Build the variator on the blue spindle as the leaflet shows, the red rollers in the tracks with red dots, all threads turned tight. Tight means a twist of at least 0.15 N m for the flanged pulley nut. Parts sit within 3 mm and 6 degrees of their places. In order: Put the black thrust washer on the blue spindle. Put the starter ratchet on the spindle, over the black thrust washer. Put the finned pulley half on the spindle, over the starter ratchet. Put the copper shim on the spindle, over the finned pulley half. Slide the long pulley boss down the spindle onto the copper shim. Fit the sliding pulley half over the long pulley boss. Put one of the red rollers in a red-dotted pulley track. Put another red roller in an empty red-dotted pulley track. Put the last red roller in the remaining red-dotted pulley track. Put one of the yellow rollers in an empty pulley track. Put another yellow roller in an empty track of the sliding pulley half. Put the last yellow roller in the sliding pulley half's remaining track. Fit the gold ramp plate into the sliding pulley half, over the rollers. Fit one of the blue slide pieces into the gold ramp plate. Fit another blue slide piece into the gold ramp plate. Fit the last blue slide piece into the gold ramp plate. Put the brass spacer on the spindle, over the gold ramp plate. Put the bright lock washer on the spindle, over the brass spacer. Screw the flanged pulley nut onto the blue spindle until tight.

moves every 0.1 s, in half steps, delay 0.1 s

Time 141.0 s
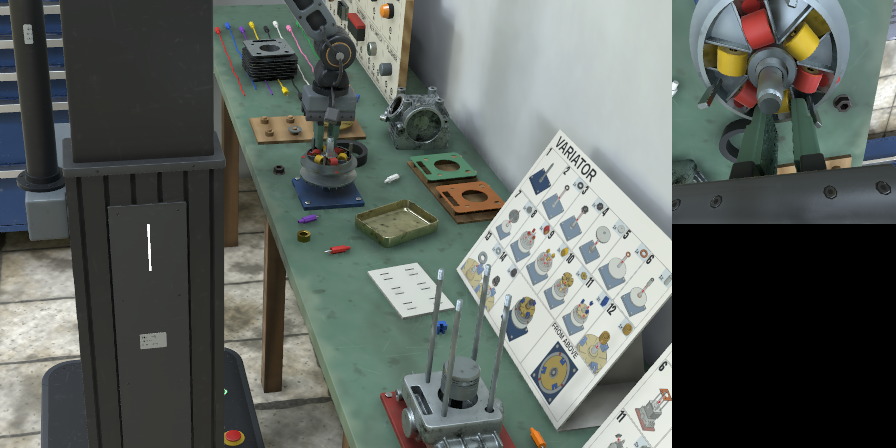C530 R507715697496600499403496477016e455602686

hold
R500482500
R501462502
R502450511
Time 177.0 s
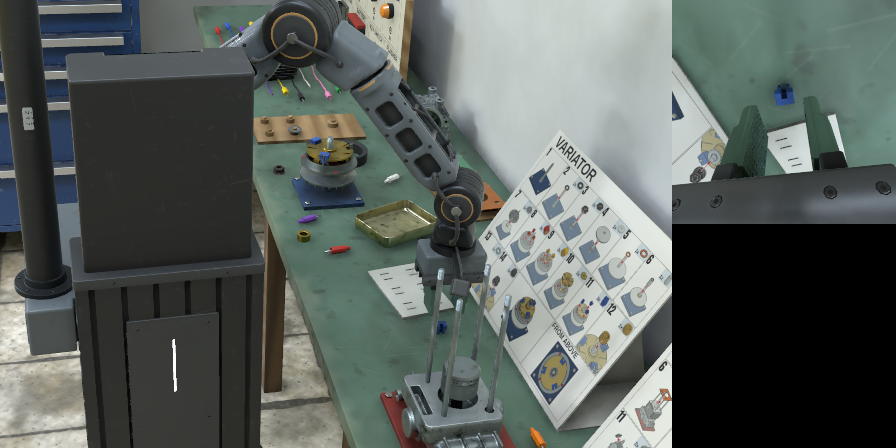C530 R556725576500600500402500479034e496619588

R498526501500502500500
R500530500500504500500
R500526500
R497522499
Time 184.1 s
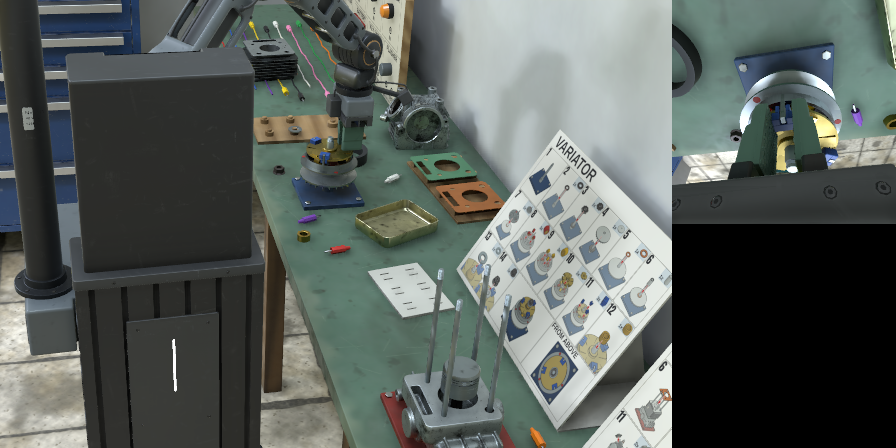C530 R518711690499600500528500404017e473613639

hold
hold
hold
R500478500
R500458500
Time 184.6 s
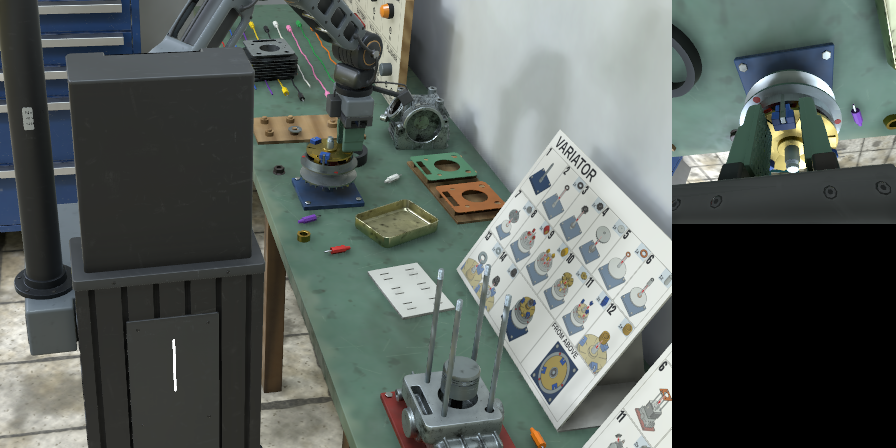C530 R518711690499600500528500404027e473613639

R499452498
R500456496500500500513
R498466489
R496478477
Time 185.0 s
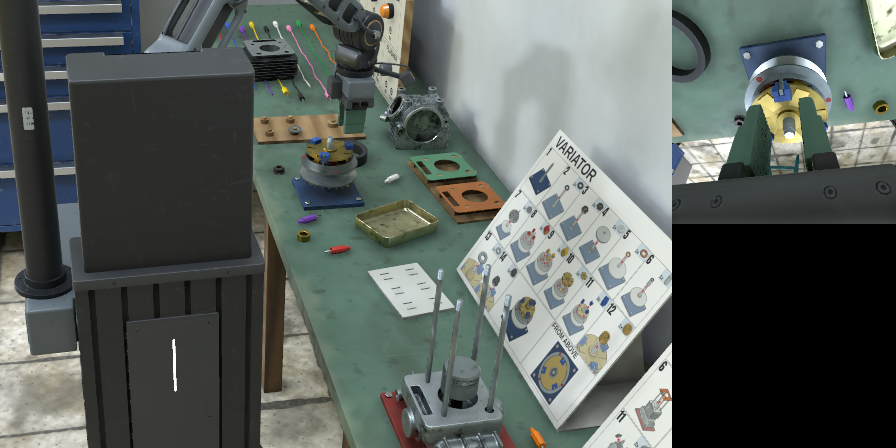C530 R518701689500600500528500404027e470609636

R491486454500502500500
R486492429
R479500410500502500500
R475512403
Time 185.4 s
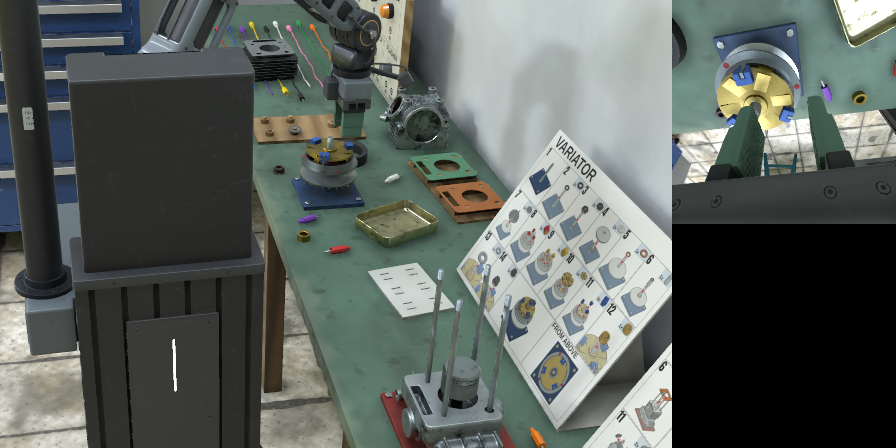C530 R516698676500600501527501404040e467604629

R468532407
R464552417499502498500
R462566427
R460574437498502501500
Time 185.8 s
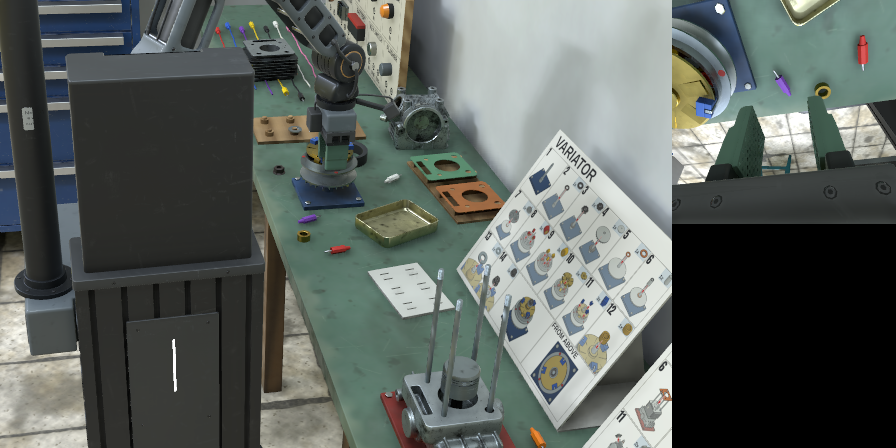C530 R509707657500600501525500403040e462599619

R461574446
R464566452
R473550463
R482534474
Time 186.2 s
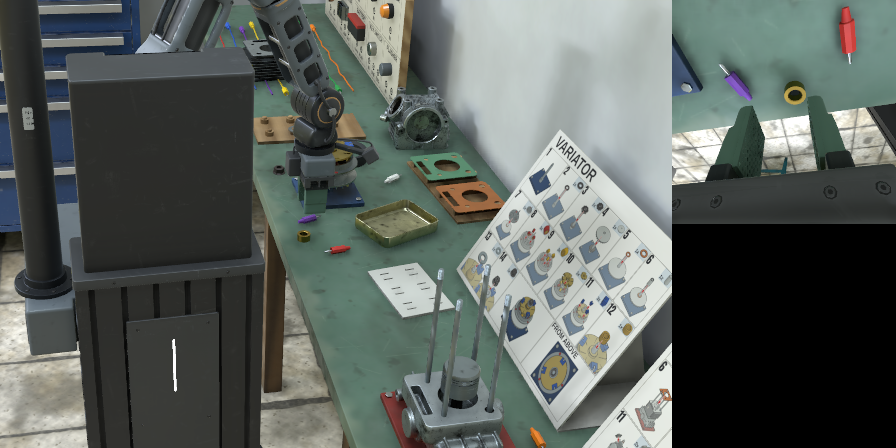C530 R501723645500600500525500403040e466600620

R490516487
hold
hold
hold
R501516502
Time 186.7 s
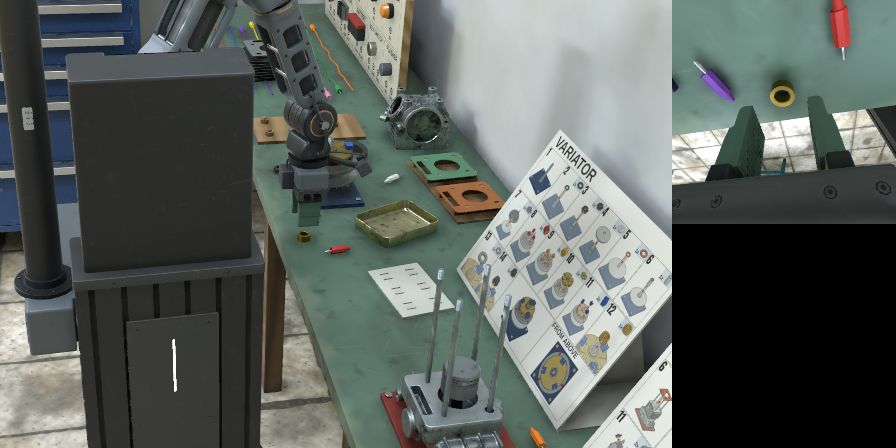C530 R499726643500600500525500403040e468601621

R501530502
R501534502
R500530500
R500526500
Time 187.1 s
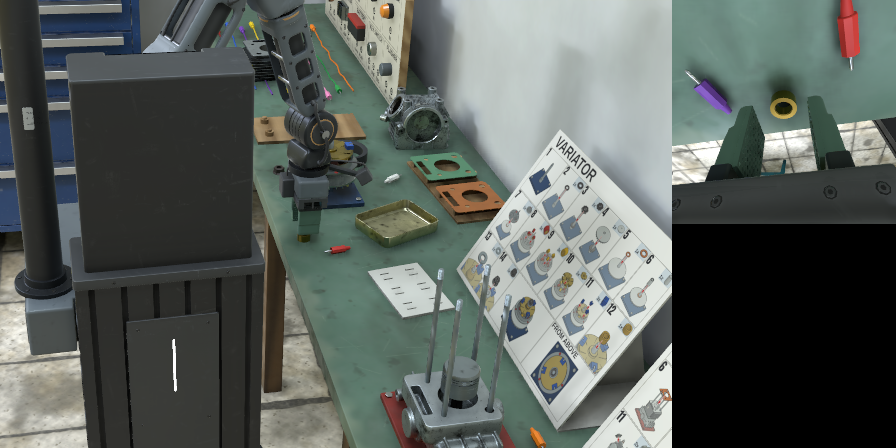C530 R500731643500600500525500403040e472604624

R500520500
R498510501
hold
R500500500
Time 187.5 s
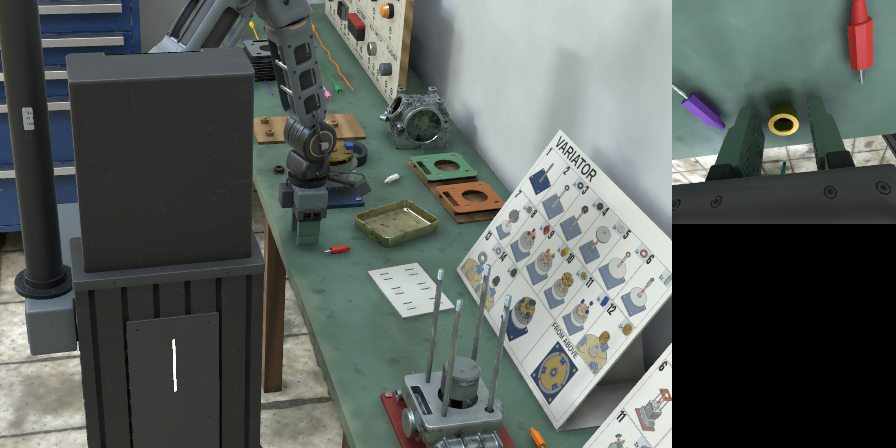C530 R500736643500600500525500403040e476607626

R500500500500500500460
hold
R500500500
hold
hold
